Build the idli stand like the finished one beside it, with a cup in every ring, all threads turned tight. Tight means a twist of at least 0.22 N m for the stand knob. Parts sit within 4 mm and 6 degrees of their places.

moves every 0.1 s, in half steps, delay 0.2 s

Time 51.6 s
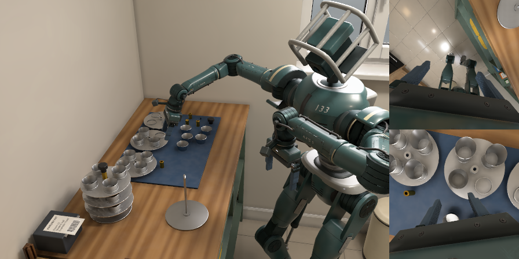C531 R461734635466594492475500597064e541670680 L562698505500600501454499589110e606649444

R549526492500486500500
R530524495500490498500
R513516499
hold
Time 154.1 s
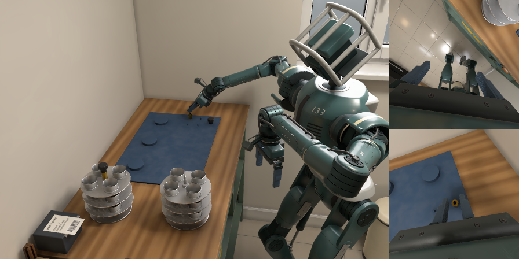C531 R485739705433571522531500595027e594679692 L552698510500600501470499595110e586649442

R498532500
R500530500
R502524500
R502514500
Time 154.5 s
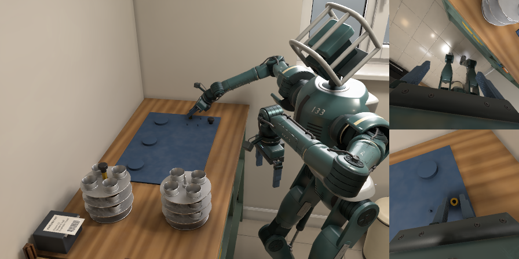C531 R484745705433571522531500595027e591679692 L552698510500600501470499595110e586649442

R500506500
hold
R500500500500500500473
hold
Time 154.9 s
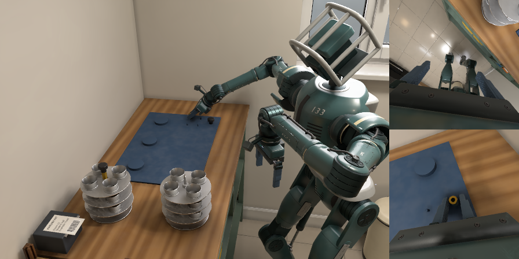C531 R484748705433571522531500595027e590679692 L552698510500600501470499595110e586649442

hold
hold
hold
hold
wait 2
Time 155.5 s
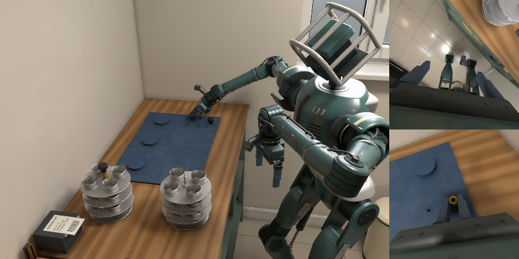C531 R484748705433571522531500595017e590679692 L552698510500600501470499595110e586649442

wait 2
R500482500
R501462496
R499442481500496500500e523500500
R500432461500492500500e521502499
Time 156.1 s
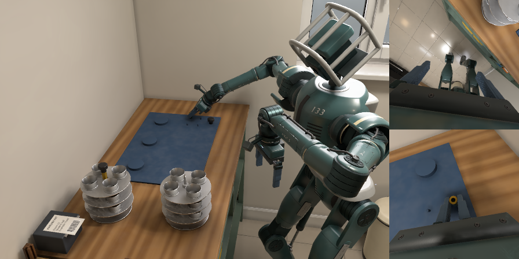C531 R484744705433571522531500595017e592678692 L552698510500600501470500595110e586649442

R499432432500488500500e521500499
R500442409500484500500e513500499
R499450395500482500500e506502500
R499456390500482500500
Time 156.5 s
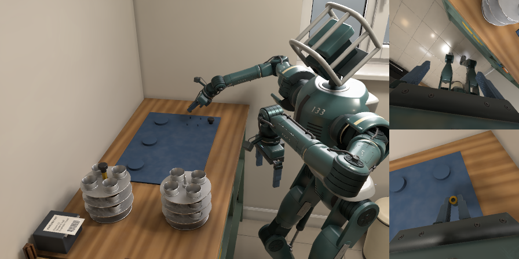C531 R485732694432571518525500597017e595679692 L552698510500600501470500595110e586649442

R499462388500482500500
R499466386500480500500
R500468385498480500500
R500470385498480500500e463496501
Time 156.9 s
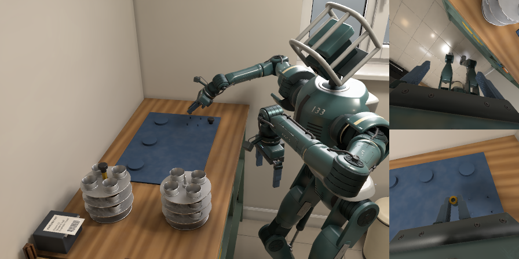C531 R485723671430571509512499599017e595678692 L552698510500600501470500595110e586649442

R502474385500480500500e455496499
R502474385500482500500e447490499
R500476383498482500500
R500476385498482500500
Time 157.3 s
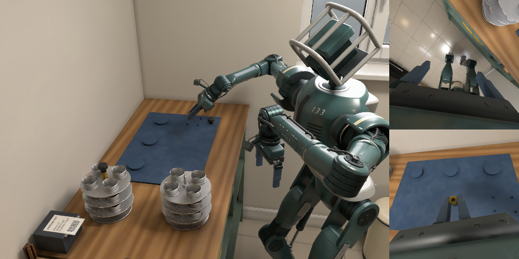C531 R486717647429571499498499600017e587677692 L552698510500600501470500595110e586649442

R500478383500480500500
R500478383500480500500
R500480383500482500500
R502480383500482500500
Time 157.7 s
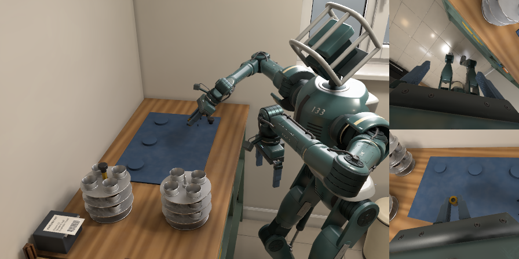C531 R487712620431571488483499599017e567671688 L552698510500600501470500595110e586649442

R502482385500482502500e409464452
R502482385498482500500e411460445
R500482385498482500500e413462435
R501484381500482500500e414466425
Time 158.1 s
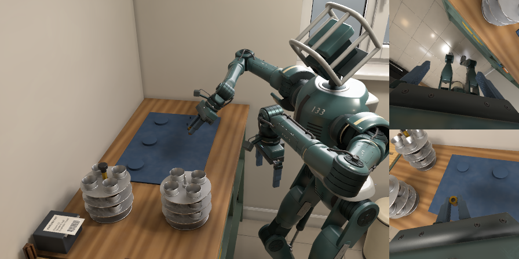C531 R487709598432571481472499596017e552665681 L552698510500600501470500595110e586649442

R502486383500484500500e421470419
R502484383500484500500e429470412
R502484385500484500500e438476410
R500486385498484501500e447480408
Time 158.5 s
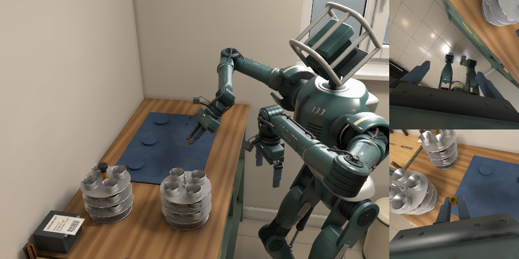C531 R488705573435571473461500592017e534658665 L552699510500600501470500595110e586649442

R500488383498486501500e452484403
R501490387500488500500e460486403
R502490393500488500500e468490403
R501494405500490500500e478492416
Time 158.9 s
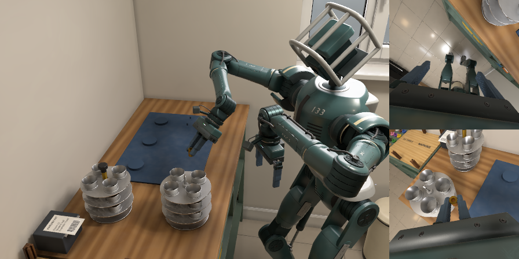C531 R489703549439571466451500587017e523653645 L552698510500600500470500595110e586649442

R501496430
R502498451
R500498475
R500498492
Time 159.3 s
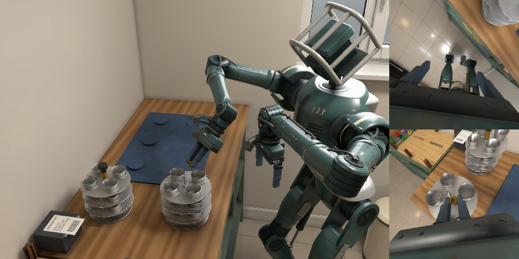C531 R490701530441571463446500584017e517652625 L552698510500600501470500595110e586649442

hold
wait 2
R491500494
R483500487
R480502483
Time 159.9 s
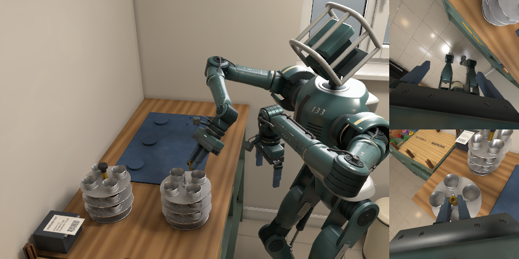C531 R490701529441571463446500584017e517652624 L552698510500600501470499595110e586649442

R480502483
R481504485
R483506485
R490510491500498502500
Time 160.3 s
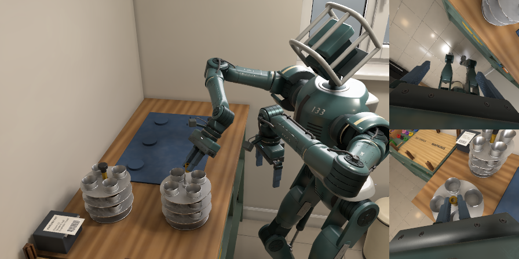C531 R485702525441571463447500585017e516653620 L552698510500600501470499595110e586649442

R497514497
R501518502496500507500
R505518503491500512500e499512506
R505520503
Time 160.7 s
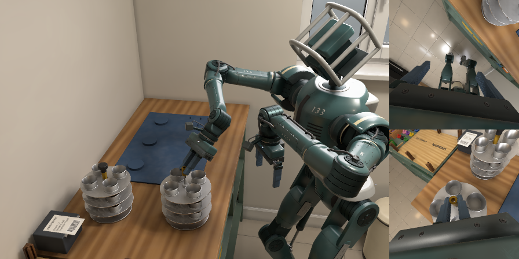C531 R483704524441571462446500584017e516654619 L552698510500600501470499595110e586649442

R503520503
hold
R504508501
hold
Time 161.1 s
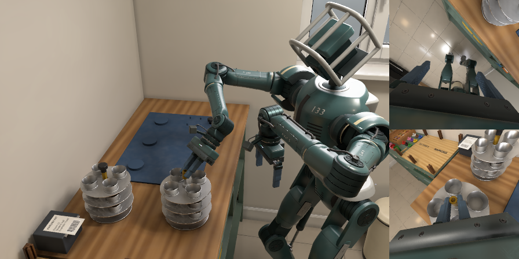C531 R484708524436565459446500584017e516657620 L552699510500600501470499595110e586649442

hold
R503508503503500497500
R502514500506500493500
R502520500507500489500
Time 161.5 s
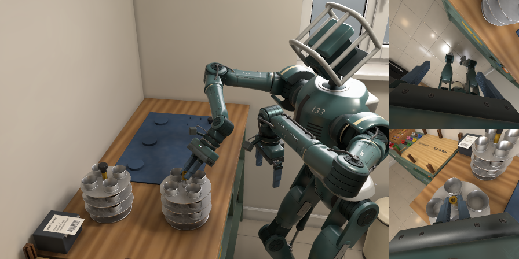C531 R483708524437566459446500584017e516657620 L552699510500600501470499595110e586649442

R500520500504500491500
R500518500503500495500
R500516500502500499510
hold
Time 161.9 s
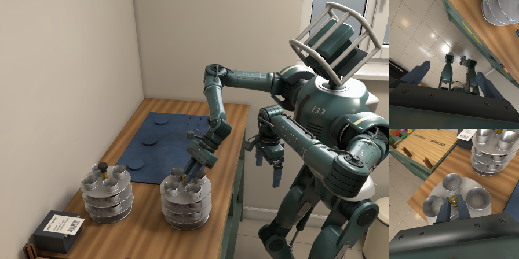C531 R483712524441571462446500584017e515658619 L552698510500600501470499595110e586649442

hold
R500500500
R502498500
R511488507
R521474514
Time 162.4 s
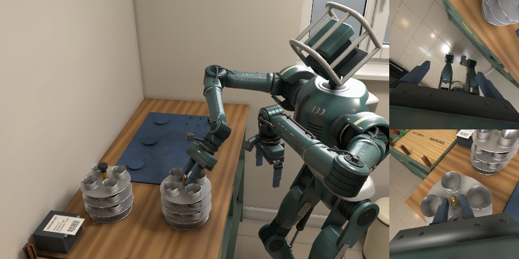C531 R483714524441571462446500584027e515659618 L552698510500600501470499595110e586649442

R530462520e507472522
R533460525e508470527
R532472539501496496500e510478542
R525486558504490493500e514488567
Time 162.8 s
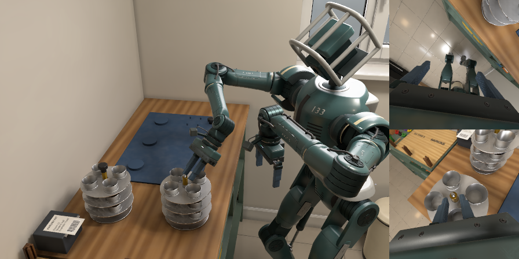C531 R487709527441571462446500584027e516656621 L552699510500600501470499595110e586649442

R523498582506480491500e525496599
R525506599509476490500e535502614
R525510607509474488500e548506621
R522514609510472486500
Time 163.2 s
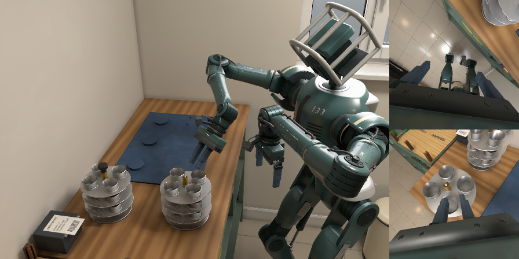C531 R493705538446574459440500580027e519653635 L552699510500600501470499595110e586649442

R519518612511472488500
R517520614513470489500
R517520614513470489500
R517520612513470489519
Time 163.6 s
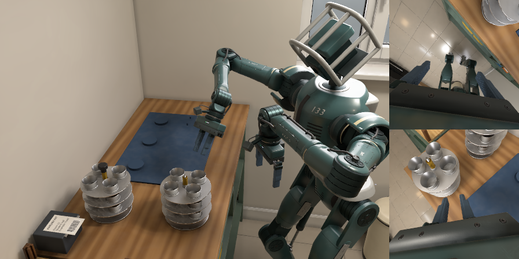C531 R497708561461580456425500567027e530656660 L552699510500600501470499595110e586649442

R519522614515470491500
R517524615516470492500
R515524613516470492500
R515524615516470494500
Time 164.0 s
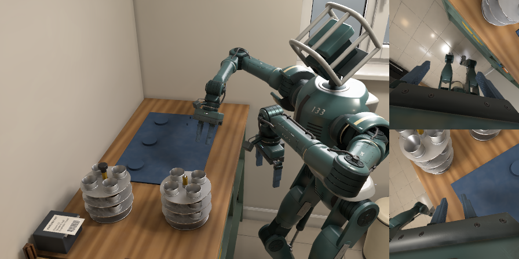C531 R501712585476587456413500549037e546662677 L552698510500600501470499595110e586649442

R515524615516470494500
R516526617518468494500
R515526613517468496500
R515526615517470496500
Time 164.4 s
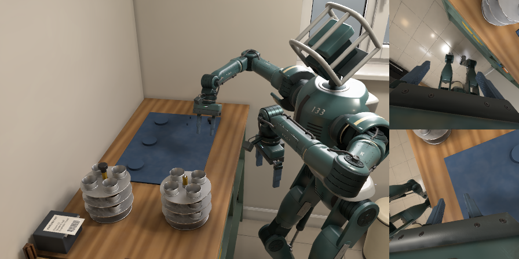C531 R504717612490592463404500527046e563669687 L552698510500600501470499595110e586649442

R513526614517470496500
R513528614517470498500e539520510 Le500500500
R513528614516470500500
R512528616516468500500
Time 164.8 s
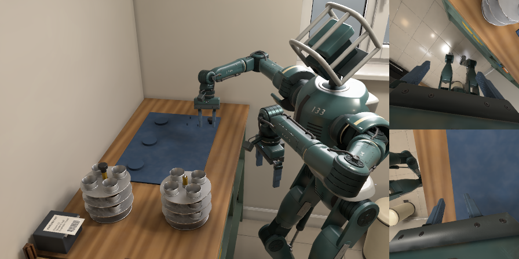C531 R506722633498596472400500508046e571671689 L552698510500600501470499595110e586649442

R513530614518470500500
R513530614518470502500
R513530613518470502500e528510503
R512530610516470502500e524512502
